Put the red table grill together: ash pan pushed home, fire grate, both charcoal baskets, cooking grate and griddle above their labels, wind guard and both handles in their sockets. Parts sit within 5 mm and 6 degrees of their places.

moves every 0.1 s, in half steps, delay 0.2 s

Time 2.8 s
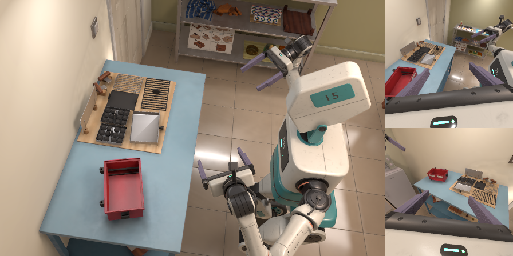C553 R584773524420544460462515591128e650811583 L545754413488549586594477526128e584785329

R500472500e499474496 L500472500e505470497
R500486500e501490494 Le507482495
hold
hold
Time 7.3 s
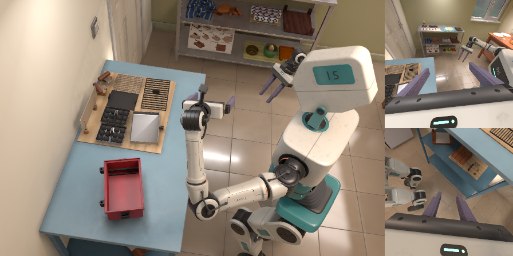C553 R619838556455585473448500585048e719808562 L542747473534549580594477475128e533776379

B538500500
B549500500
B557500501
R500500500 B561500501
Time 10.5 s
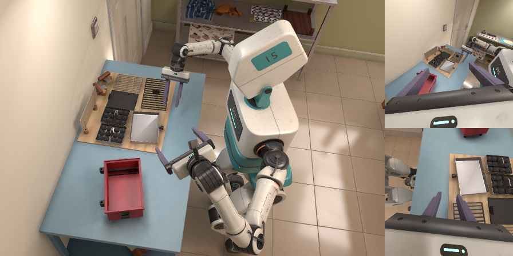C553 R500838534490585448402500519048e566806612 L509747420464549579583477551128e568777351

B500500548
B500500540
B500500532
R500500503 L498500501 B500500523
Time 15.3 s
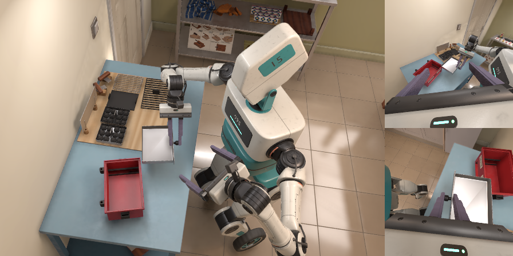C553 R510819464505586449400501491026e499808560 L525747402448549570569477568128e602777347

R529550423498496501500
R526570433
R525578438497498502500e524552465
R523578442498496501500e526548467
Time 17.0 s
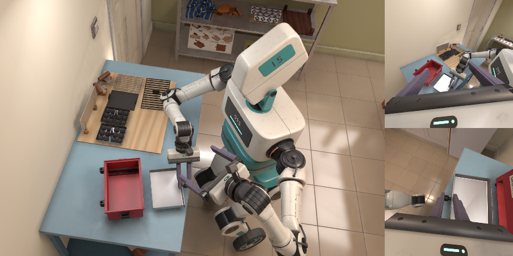C553 R520847431508585448401500484026e502822532 L525747402448549570569477568128e602777347

R473498497501502504500
R479496498
R480496497
R478496496
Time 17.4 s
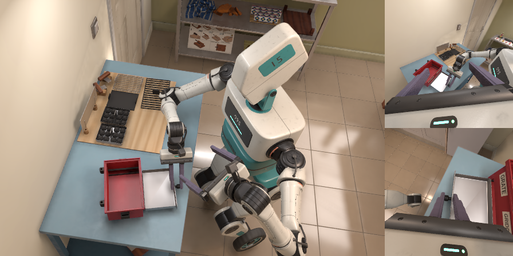C553 R512847429507586449401499485026e500820532 L525747402448549570569477568128e602777347

R476498497
R474498499
hold
R494496499498500504500
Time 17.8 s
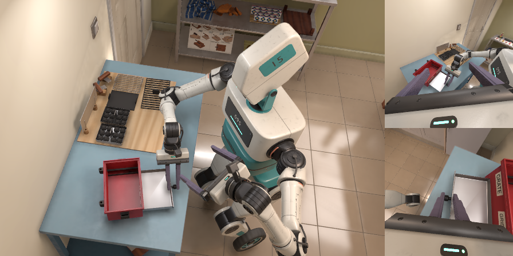C553 R509847429508586449401500485026e500819532 L526747402448549570569477568128e602777347

hold
hold
L489510498497496500460
L476522497497492500460
L455542495493484497460
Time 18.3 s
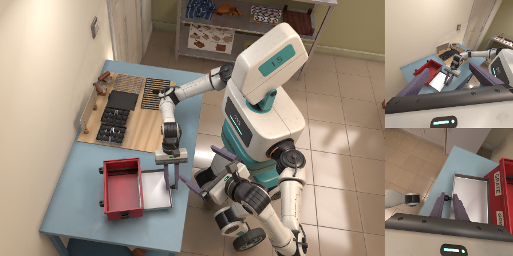C553 R508847429508585449401500485026e500819532 L525747402448549570569477568128e602777347

L435558492490478497500
L424570490489474495460
L420574488489472495460
L420572488488470497465
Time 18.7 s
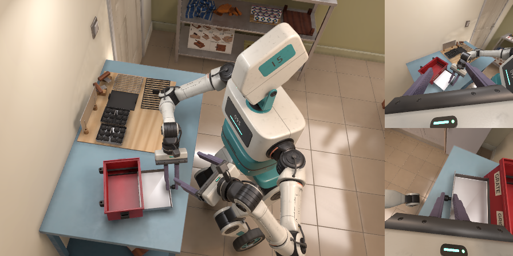C553 R508847429508585449401500485026e500819532 L516756400441553561561479576094e601778347

L420574488487470495500
L420574488488470494500
L421574490490470493500
L421572490490470493500
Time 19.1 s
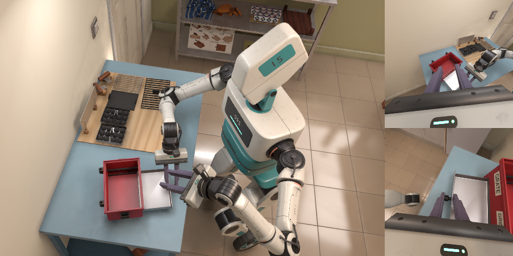C553 R508847429508585449401500485026e500819532 L499772398433561543542485589040e597781348

L422572487490470493500
L422572487490470493500
L422574487490470493500
L423574489491470491500
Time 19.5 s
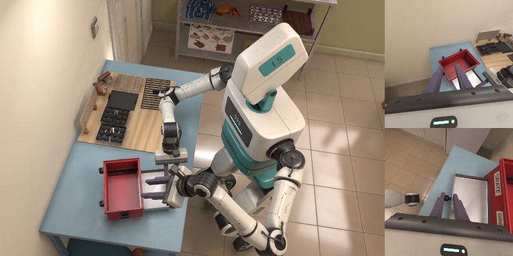C553 R508847429508585449401500485026e500819532 L482788395430567523521490597040e586782351

L425572487491470491500
L425572487493470490500
L430572491493472490500
L450566502494480492500
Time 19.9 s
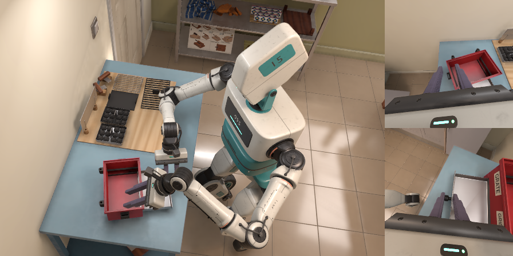C553 R508847429508585449401500485026e500819532 L465804393432573503499495600040e572785359

L471554511497488495500
L487530509
L495510503498498501500
hold
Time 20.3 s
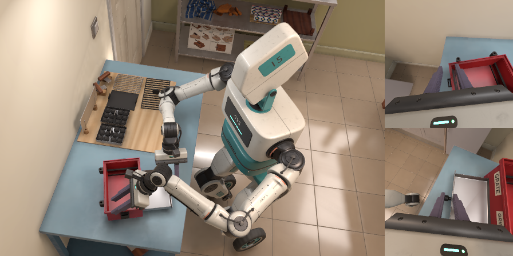C553 R508847429508585449401500485026e500819532 L454818393437577490484500599040e561787368

hold
L500518500502498499500
L499536498
L499544498
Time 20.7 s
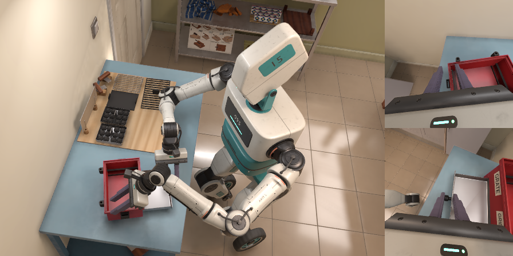C553 R508847429508585449401500485026e500819532 L453819393437577489484500599040e561788368

L499542498
L500532500501500502500
L500522500
hold
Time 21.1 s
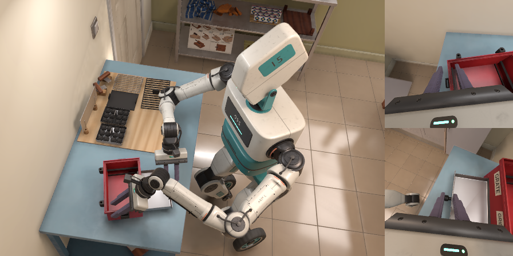C553 R508847429508585449401500485026e500819532 L453828393437577489483500599040e561792368

hold
hold
L500500500500500500460
hold
hold
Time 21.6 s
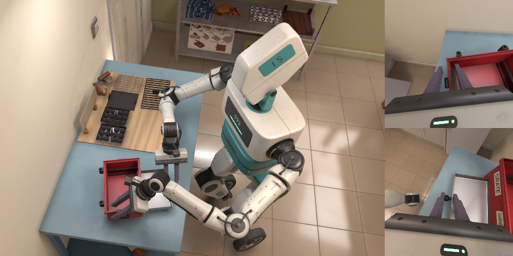C553 R508847429508585449401500485026e500819532 L453831393437577489483499598040e562793368

hold
hold
L502500499
hold
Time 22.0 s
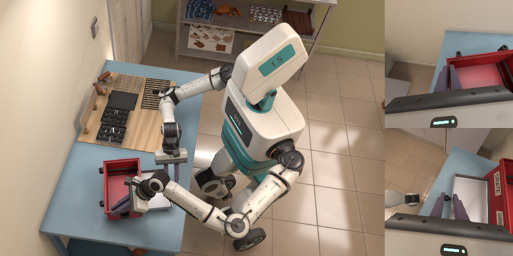C553 R508847429508585449401500485026e500819532 L453831393437577490483499599009e562793368

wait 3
R489496498
R480496497
R465496496
R454496494498500504500
R444496493
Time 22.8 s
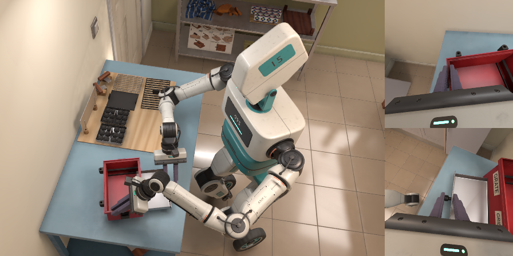C553 R507847428508585449401500484026e500819532 L453831393436577490483499599010e562793368

R441496493498498504500
R444496493
R450498492499500506500
R461498493
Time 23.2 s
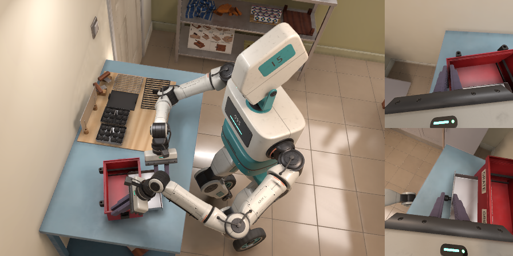C553 R497847427509585448401500483026e498816531 L453831393436577490483499599010e562793368

R470498496
R483498497
hold
R494498499
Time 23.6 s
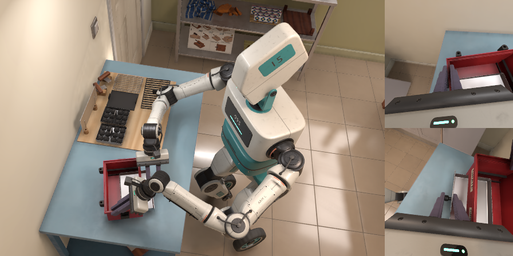C553 R489847426509585449402499482026e497815530 L453831393436577490483499599010e562793368

hold
R496500498500500500515
R497500500
hold
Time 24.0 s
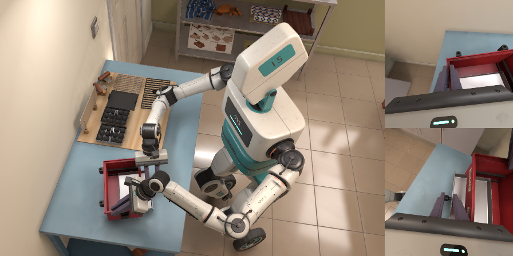C553 R488847426508585449401499483026e497814530 L453831393436577490483499599010e562793368

hold
hold
hold
hold
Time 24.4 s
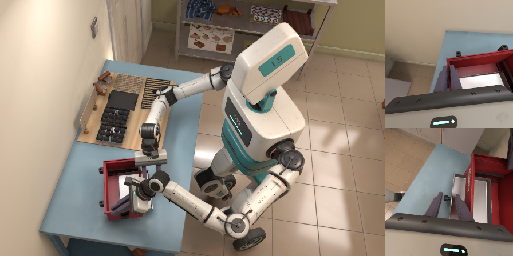C553 R488847426508585448401499483041e497814530 L453831393436577490483499599010e562793368

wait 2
R500488500
R502474499
R510460500
R522458504
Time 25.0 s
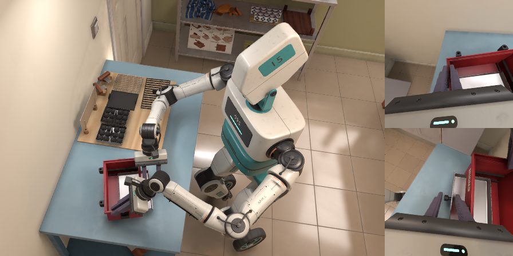C553 R488846426508585449401499483041e497814530 L453831393436577490483499599010e562793368

R546472506499502498500
R566494510e510522510
R559520510499500498500e514530512
R536536506
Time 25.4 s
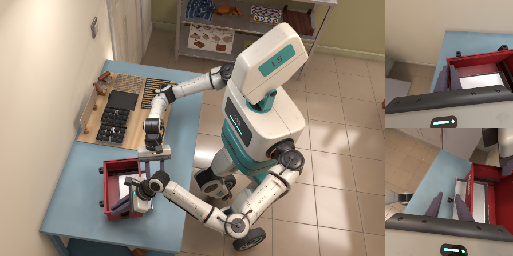C553 R493838426508585448401499484041e496812529 L453831393436577490483499599010e562793368

R508540501
R485532496
R468518493
R461504493
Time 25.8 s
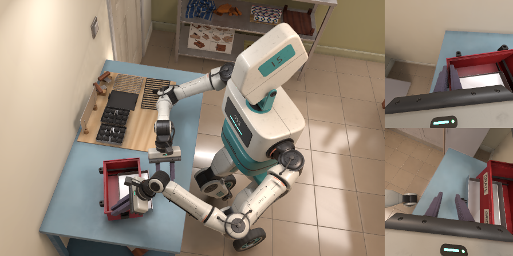C553 R501844428508585447401500484041e499817532 L453831393436577490483499599010e562793368

R455498495
R459500495
R464500494
R469500495
